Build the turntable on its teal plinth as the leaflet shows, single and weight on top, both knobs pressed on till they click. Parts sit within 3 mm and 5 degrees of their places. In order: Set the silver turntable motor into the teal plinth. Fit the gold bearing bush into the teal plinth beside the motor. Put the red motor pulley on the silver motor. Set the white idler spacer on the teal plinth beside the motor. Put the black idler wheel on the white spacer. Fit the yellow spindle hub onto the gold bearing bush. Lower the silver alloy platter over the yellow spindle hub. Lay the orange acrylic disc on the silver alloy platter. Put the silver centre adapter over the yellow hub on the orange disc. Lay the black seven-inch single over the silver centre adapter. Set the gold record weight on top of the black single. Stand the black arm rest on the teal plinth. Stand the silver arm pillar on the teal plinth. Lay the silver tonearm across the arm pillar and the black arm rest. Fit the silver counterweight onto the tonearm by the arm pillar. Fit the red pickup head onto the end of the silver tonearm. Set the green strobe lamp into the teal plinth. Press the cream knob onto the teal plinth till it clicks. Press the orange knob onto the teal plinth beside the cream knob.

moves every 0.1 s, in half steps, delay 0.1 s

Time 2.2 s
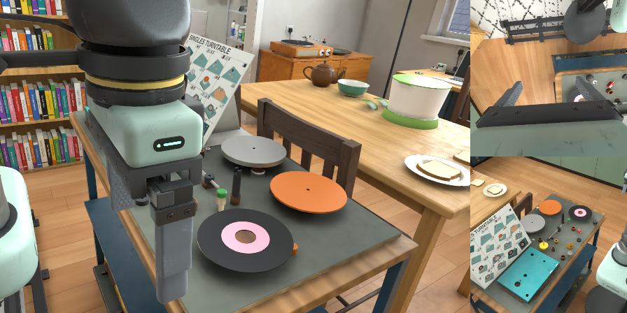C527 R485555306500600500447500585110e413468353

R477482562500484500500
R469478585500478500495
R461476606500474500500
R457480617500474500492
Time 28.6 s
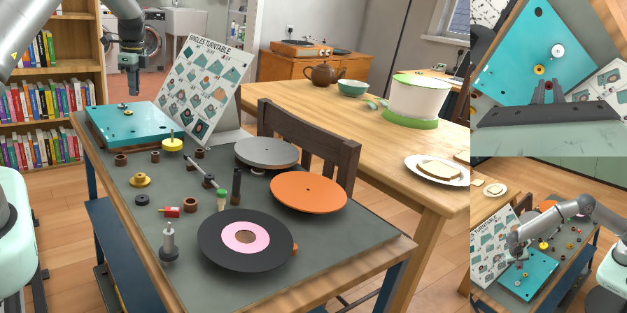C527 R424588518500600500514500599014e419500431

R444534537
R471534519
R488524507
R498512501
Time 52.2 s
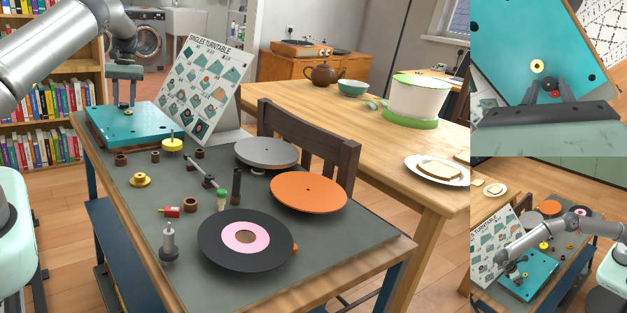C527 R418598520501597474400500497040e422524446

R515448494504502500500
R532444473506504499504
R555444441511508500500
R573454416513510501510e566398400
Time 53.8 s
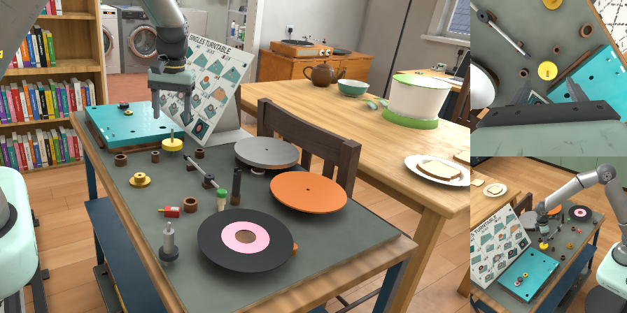C527 R465588466500600500401500513071e442484391

R500500500
hold
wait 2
R500520500
R500544500
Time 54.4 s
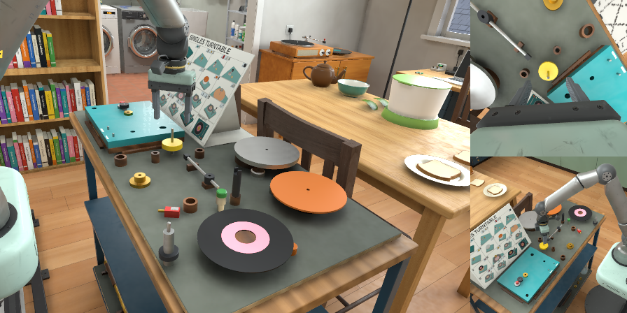C527 R465589466500600500401500513071e443484392

R500564500
R500570500
R500564500
R500548500
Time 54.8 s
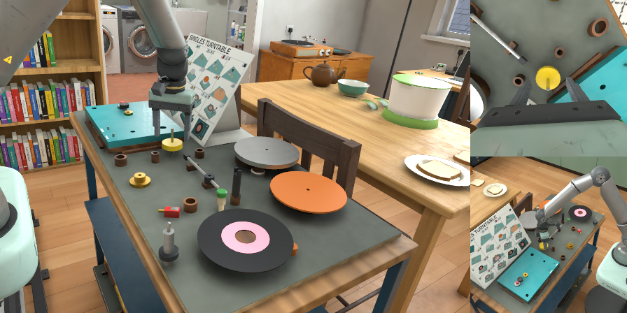C527 R465604466500600500401500514071e447489397

R498524501
R499508498
hold
R500500500500502500460
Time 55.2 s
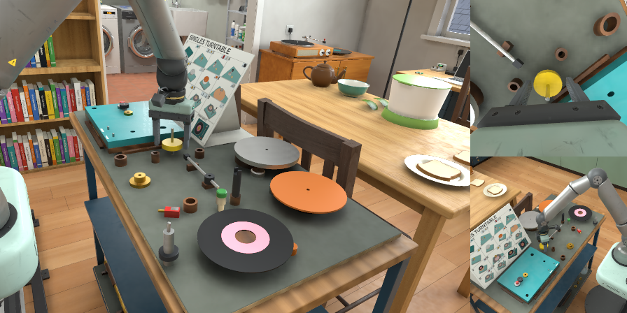C527 R465607465500600500401500513071e448491398

R501500502500500500460
R500500500500500500460
R500500500500500500490
R500500500500500500490
R500500500500500500490
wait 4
R498480501
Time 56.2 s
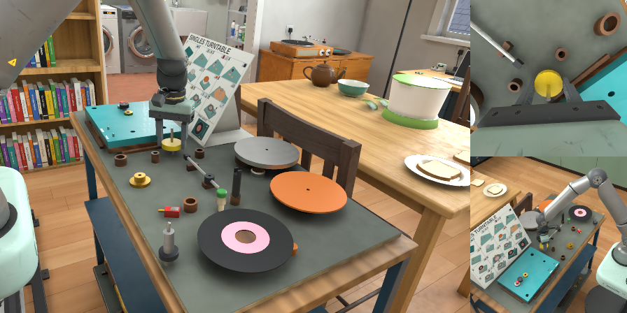C527 R465607466500600500401500514054e448491398

R494460507
R478440525
R459432546
R433444572
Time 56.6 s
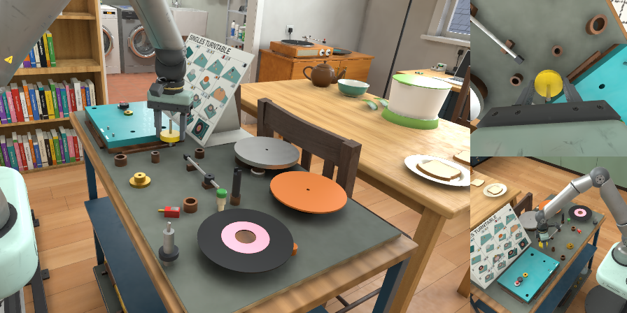C527 R462597469500600500401500514054e443487397

R417466590
R409480598e479522561
R407482599
R411484597
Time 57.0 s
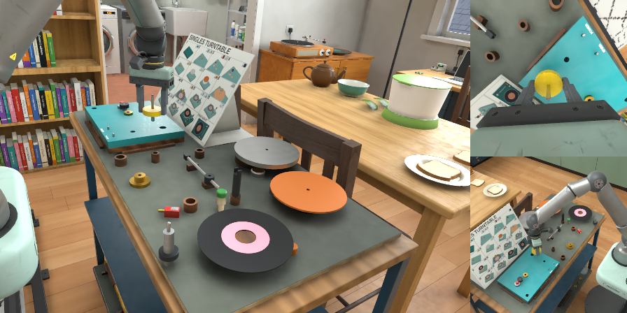C527 R446590486500600499401500514054e439489407

R414488594
R428506576
R448524555
R470524532
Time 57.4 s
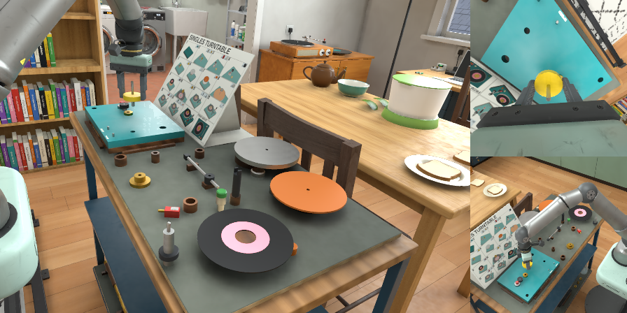C527 R428589506500600499401500514054e432497422

R485516515
R496508506
hold
R500500500
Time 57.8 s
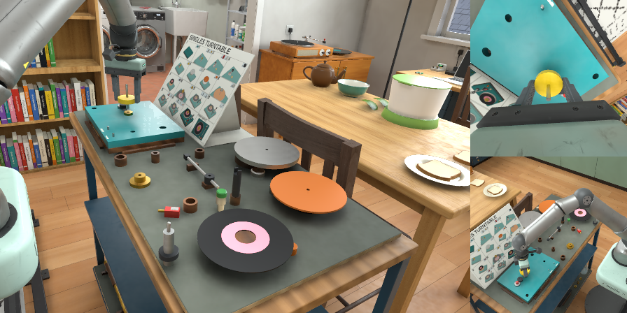C527 R423593511500600500401500514054e430501427

hold
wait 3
R500508500
R502514499
R502516499
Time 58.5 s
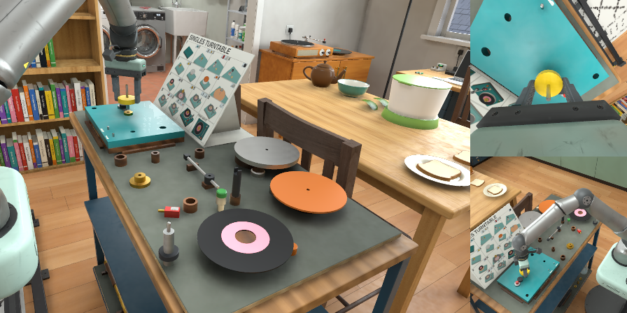C527 R423593511500600500401500514054e430501427

R500516500
R500520500
R500524500
R500522500
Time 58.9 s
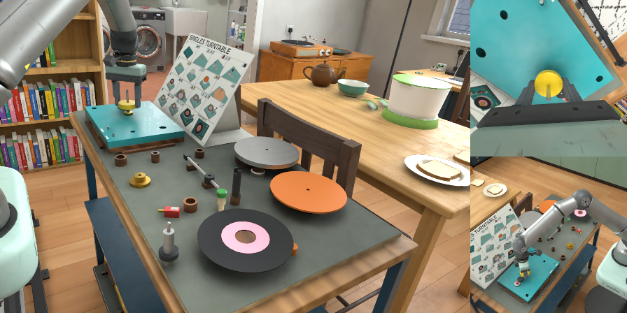C527 R423598511500600500401500514054e431503429

R500516500
hold
hold
hold
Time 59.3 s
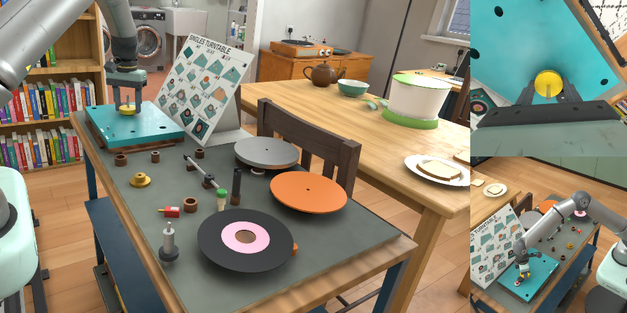C527 R423601511500600500401500514054e431504429

R500500500
hold
hold
R500500500500500500511
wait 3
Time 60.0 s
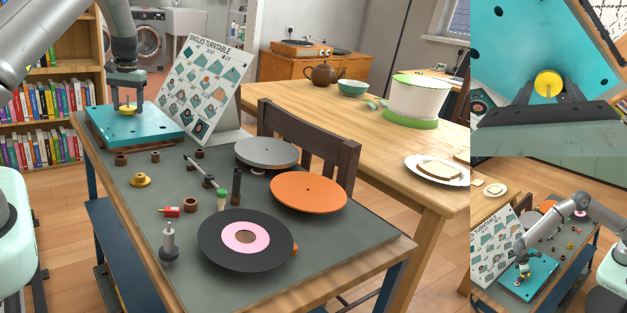C527 R423601511500600500401500514065e431504429

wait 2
R500482500
R500464500
R499446498e500482485
R504436498500504500500e500480480
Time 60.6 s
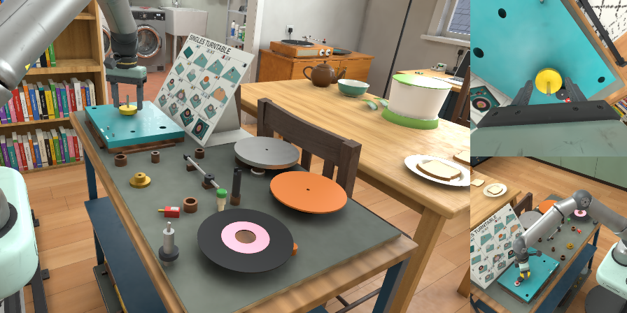C527 R423596510500600500401500514065e431501427

R526430489500518500500
R551434476500534500497
R584452462500546500500
R606474452498548501495
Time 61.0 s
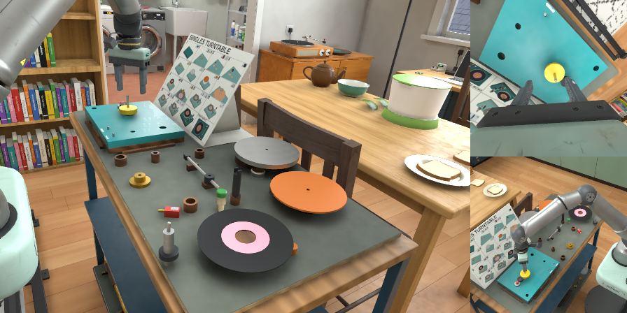C527 R429582508500600500404500527064e431496422

R619492447498544501500
R620502446500540500496
R620506444500540500500
R618506445500538500497
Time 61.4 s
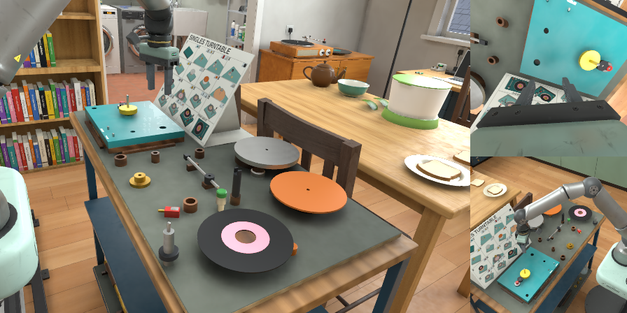C527 R457579495500600500421500561055e439492411

R619506447499538498500
R620506446499538498496e542512476
R619506447500538500500
R620506444500540500497
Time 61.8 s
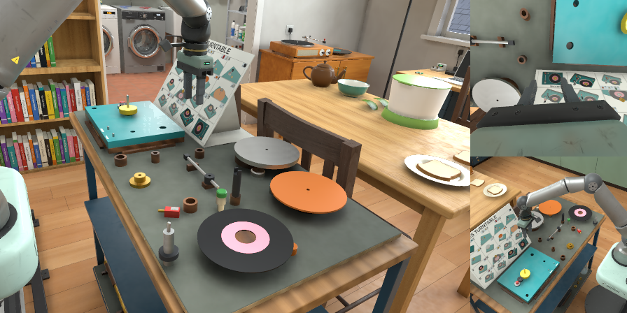C527 R480581485500600500439500579048e445493407

R618506445500540500500
R617512448500540500500
R611528450499542498500
R600546455499544498497
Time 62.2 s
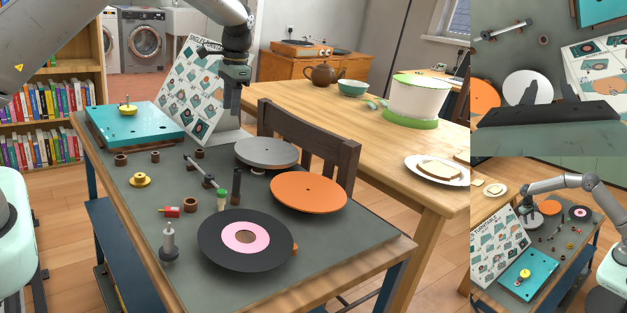C527 R510583471499600500470500595045e457501403

R578552464501540497500
R552550475502532499500
R529536487500520500500
R515522496499510498500
